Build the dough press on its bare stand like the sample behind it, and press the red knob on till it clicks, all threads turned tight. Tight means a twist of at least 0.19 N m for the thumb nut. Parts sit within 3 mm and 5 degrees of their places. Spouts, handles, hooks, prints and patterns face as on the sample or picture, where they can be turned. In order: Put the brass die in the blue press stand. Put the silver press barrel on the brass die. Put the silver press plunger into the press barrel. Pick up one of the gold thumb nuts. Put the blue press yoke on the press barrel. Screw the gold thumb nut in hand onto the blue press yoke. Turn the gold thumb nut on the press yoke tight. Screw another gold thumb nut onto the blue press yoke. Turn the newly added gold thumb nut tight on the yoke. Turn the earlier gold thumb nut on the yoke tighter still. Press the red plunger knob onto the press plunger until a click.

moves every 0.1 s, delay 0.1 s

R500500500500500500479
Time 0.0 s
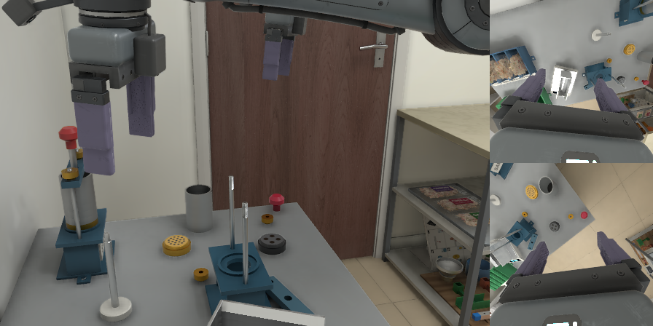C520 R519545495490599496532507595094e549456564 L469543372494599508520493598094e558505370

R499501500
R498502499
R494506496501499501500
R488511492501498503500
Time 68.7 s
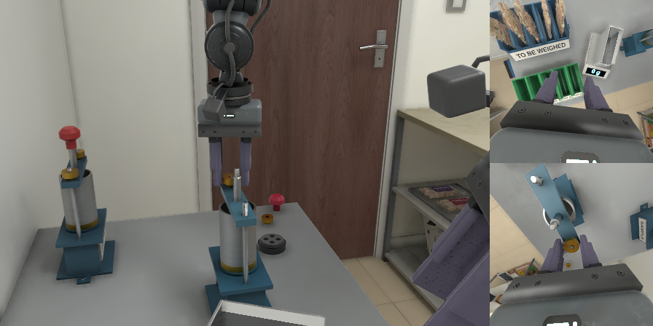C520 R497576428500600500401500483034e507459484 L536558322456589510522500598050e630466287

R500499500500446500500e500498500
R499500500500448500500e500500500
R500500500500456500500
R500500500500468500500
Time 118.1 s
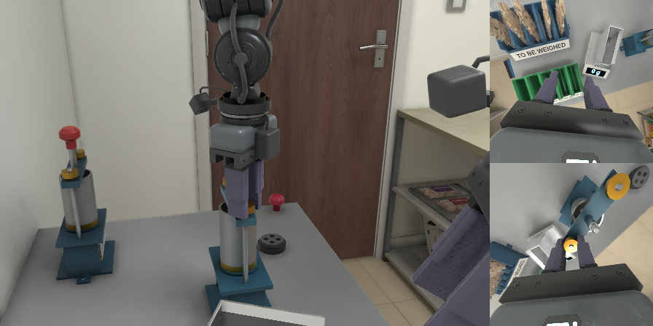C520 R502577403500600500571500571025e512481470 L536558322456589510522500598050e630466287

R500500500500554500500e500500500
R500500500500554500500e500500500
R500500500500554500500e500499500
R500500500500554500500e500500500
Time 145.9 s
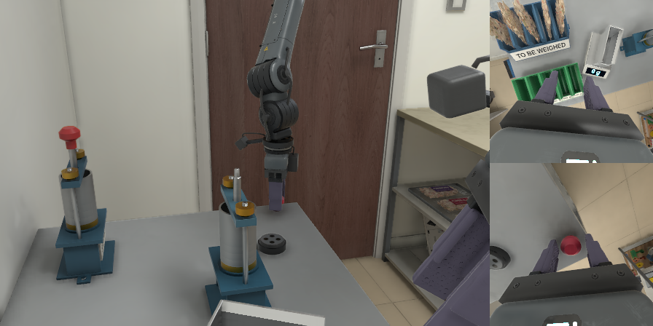C520 R521622504500600500518500598052e534492547 L536558322456589510522500598050e630466287

R500500500500500500460
R500500500500500500460
R500500500500500500460
hold
R500500500500500500463
hold
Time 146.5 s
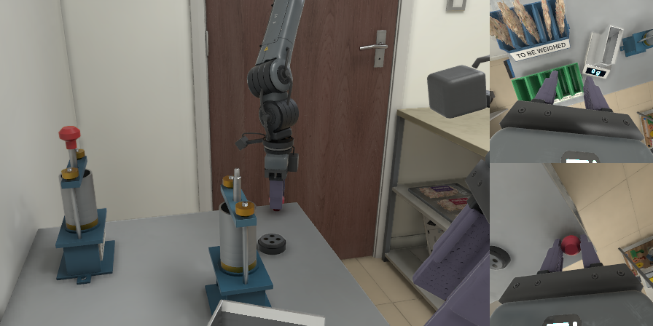C520 R521622504500600500518500598035e534492547 L536558322456589510522500598050e630466287

R500499500
R500497500
R499491499
R499484497
R498477491500499500500
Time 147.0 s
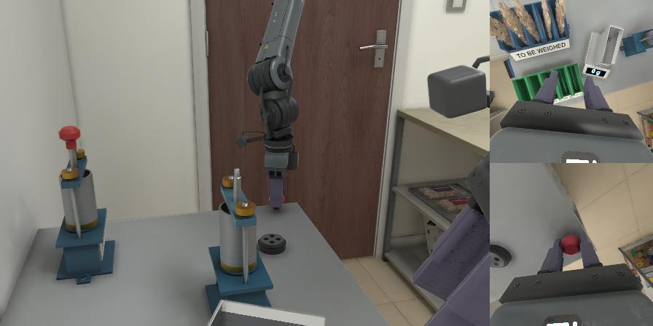C520 R521619504500600500518500598034e535489548 L536558322456589510522500598050e630466287

R495471482500496500500
R493468472500495500500
R492468465500494500500e484489487
R492468462500493499500e479489480
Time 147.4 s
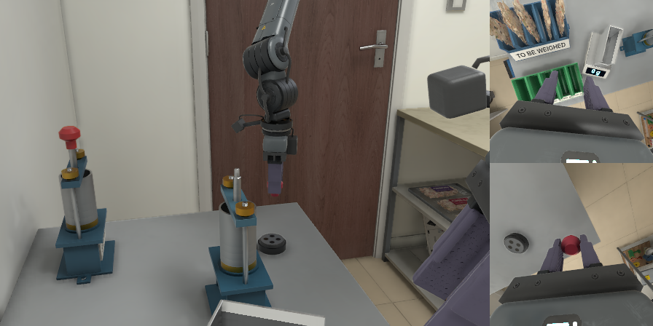C520 R519608496500600500514500599034e533486548 L536558323456589510522500598050e630466287

R491468462501493499500
R491468462501493500500
R491469461500493500500
R491469462500493500500
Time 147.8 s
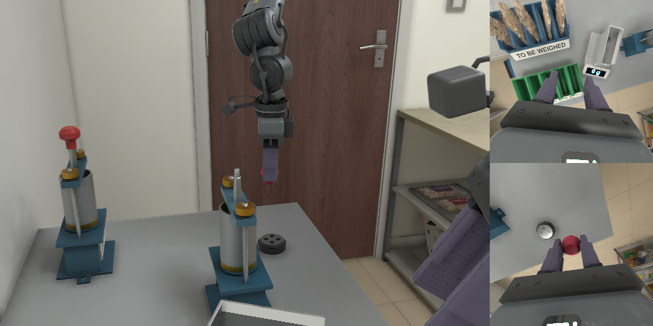C520 R514592477500600500502500600034e522480536 L536558322456589510522500598050e630466287

R491468462500493500500
R491468461500494500500
R491468461500494499500e483483468
R491468462500493499500
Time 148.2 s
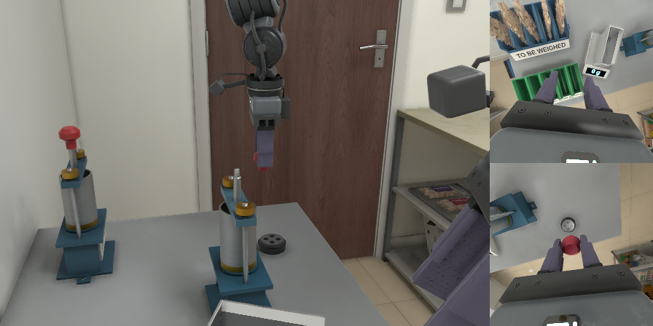C520 R510577460500600500491500600034e514474523 L536558323456589510522500598050e630466287

R491468462500493500500
R492470461500493500500
R491472459500493500500e489473460
R489476457500493500500e491473458
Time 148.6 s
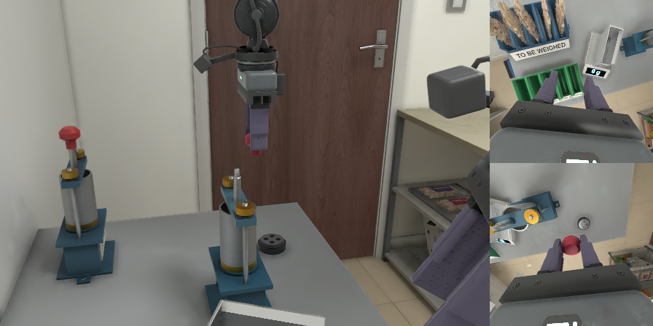C520 R507565445500600500482500598034e510468512 L536558323456589510522500598050e630466287

R489482455500493500500e495479455
R491488456500494500500e498482455
R490492459500494500500e500488460
R492499468499495500500e502498468
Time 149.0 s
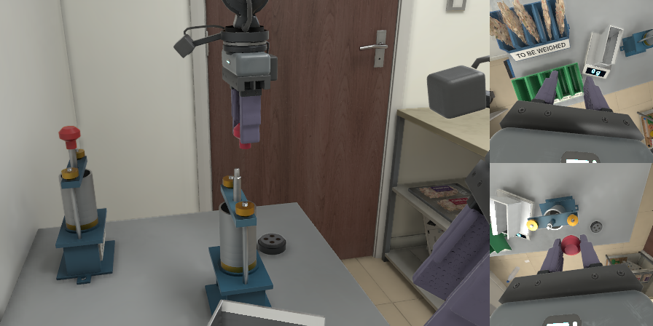C520 R502557425500600501472500596034e507458492 L536558322456589510522500598050e630466287

R496507481
R498510491500499501500
R499507497
R500504499
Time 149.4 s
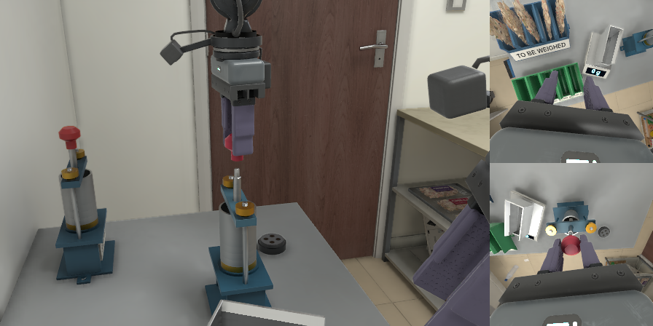C520 R500558415500600500467500594034e508458481 L536558323456589510522500598050e630466287

hold
hold
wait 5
R500501500
R500502500
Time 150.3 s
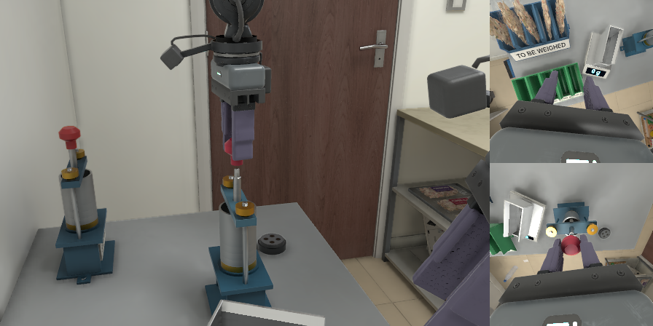C520 R500559415500600500467500594034e508459481 L536558322456589510522500598050e630466287

R500504501
R500505501
R500506500
R500507500
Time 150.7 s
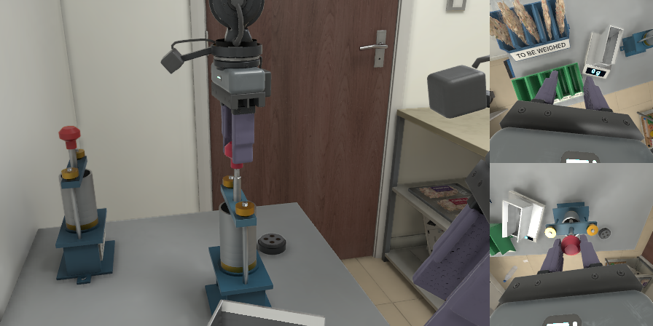C520 R500561415500600500467500594034e508461481 L536558323456589510522500598050e630466287

R500508500
R501507500
R501505500
hold
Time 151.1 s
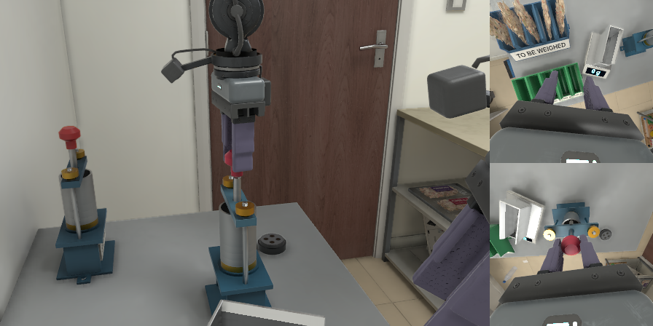C520 R500564415500600500467500594034e508462480 L536558322456589510522500598050e630466287

R500502500
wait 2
R501503501
R501504501
R501506501
R502508502
R503511502500500499500
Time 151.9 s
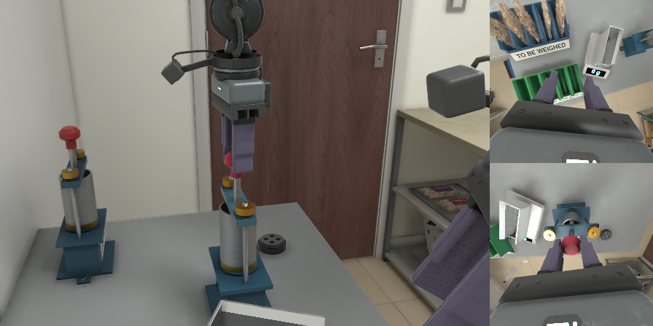C520 R500564415500600500467500594034e508462481 L536558322456589510522500598050e630466287

R503514503
R504516503
R505518504
R505519504
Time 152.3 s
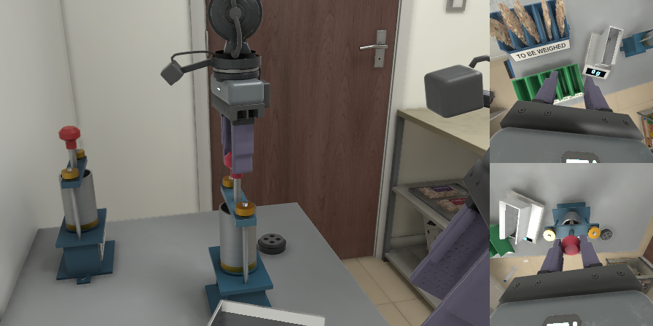C520 R499565415500600500467500594034e508463481 L536558322456589510522500598050e630466287

R505520504
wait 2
R505518504
R505516504
R504511503
R503506502
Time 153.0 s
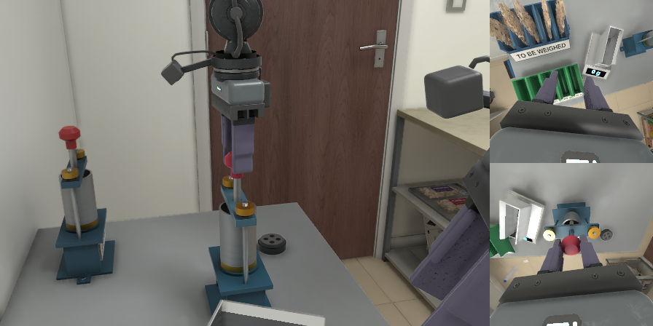C520 R500565415500600499467501594034e507463481 L536558322456589510522500598050e630466287

R502500501
R501495501
R500493500
R500494499
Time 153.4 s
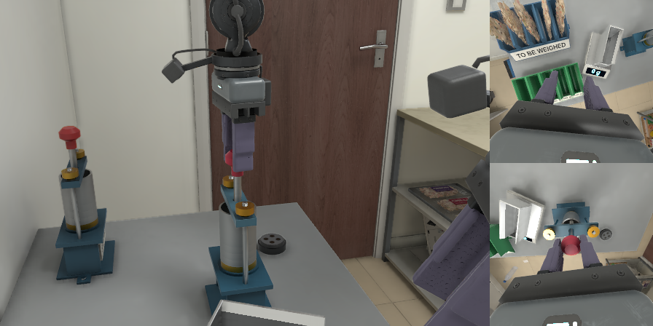C520 R500563416500600500467500594034e507462481 L536558322456589510522500598050e630466287

R500497499
hold
R500499500
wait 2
R500501500
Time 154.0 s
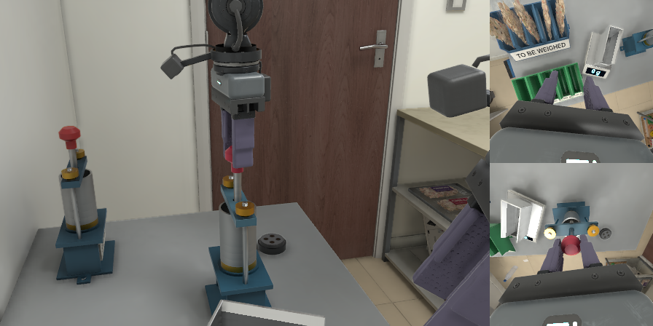C520 R500562415500600500467500594034e508461481 L536558322456589510522500598050e630466287

R500502500
R500503500
R500504500
R500504500
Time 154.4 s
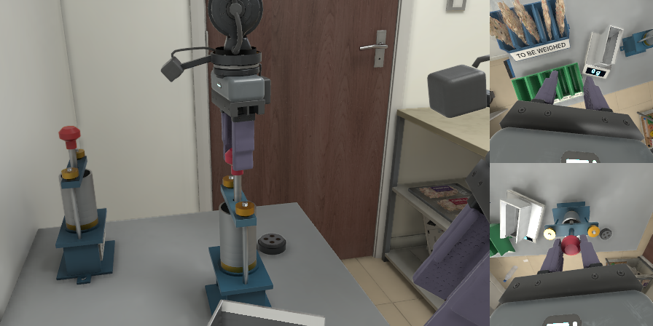C520 R500564415500600500467500594034e508462481 L536558322456589510522500598050e630466287

R500503500
hold
hold
R500501500500500500524
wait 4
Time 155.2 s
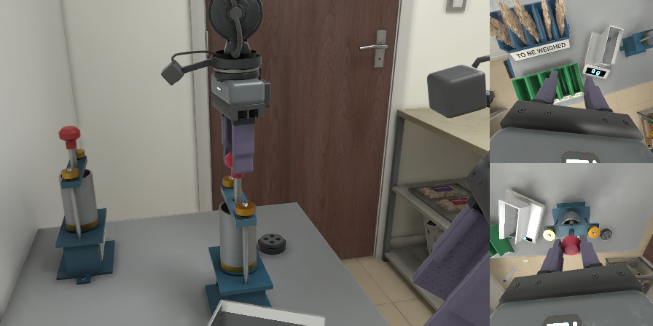C520 R500565415500600500467500594040e508463481 L536558323456589510522500598050e630466287

R500500500
hold
hold
R500499500
R500498500
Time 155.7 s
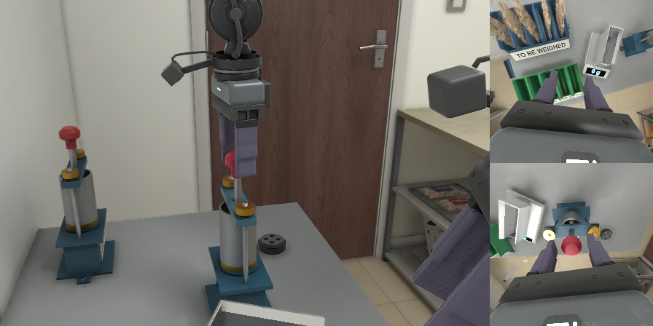C520 R500565415500600500467500594058e508463481 L536558323456589510522500598050e630466287

R500493501
R500485501
R501478506499500502500
R502474513498500505500
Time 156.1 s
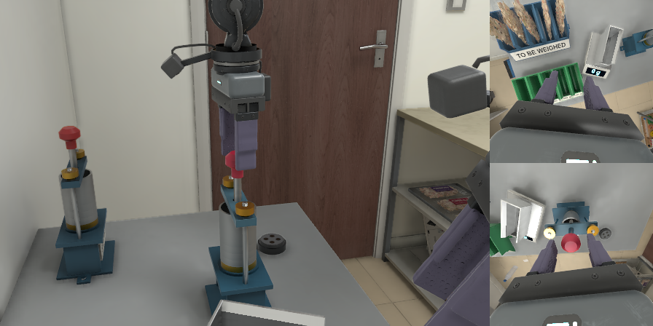C520 R500561416500600500467500594058e507461482 L536558323456589510522500598050e630466287

R503475523497500509500
R505481533496500514500e502481540
R506492538495500515500
R506501537495500514500
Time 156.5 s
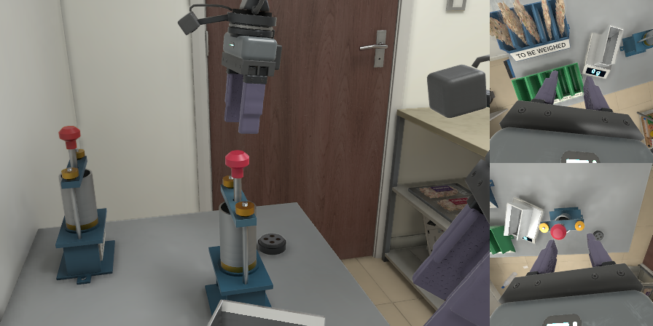C520 R501551426486599495467500594058e508453496 L536558322456589510522500598050e630466287

R506506531496500512500
R505506523496500509500
R503505515497500506500
R501503508
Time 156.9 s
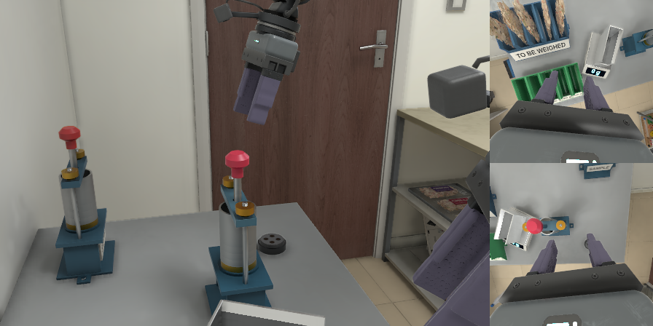C520 R504552439468594488467501594058e510454511 L536558322456589510522500598050e630466287

R500502503500500501500
hold
hold
hold
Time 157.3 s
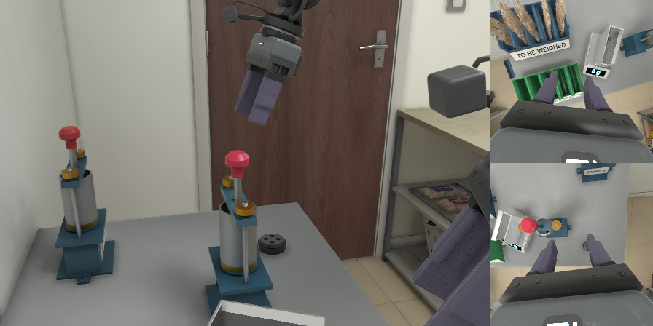C520 R504553442465593487467500594058e510455514 L536558322456589510522500598050e630466287

hold
hold
hold
hold
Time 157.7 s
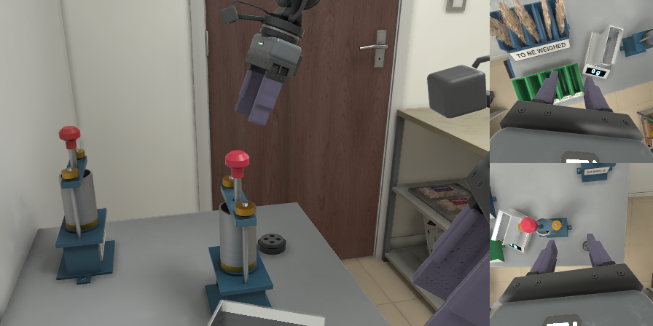C520 R504553442465593487467500594058e510455514 L536558323456589510522500598050e630466287

hold
hold
hold
hold
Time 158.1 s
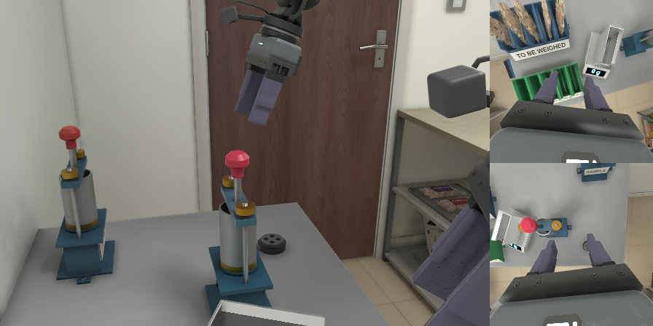C520 R504553442465593487467500594058e510455514 L536558323456589510522500598050e630466287

done
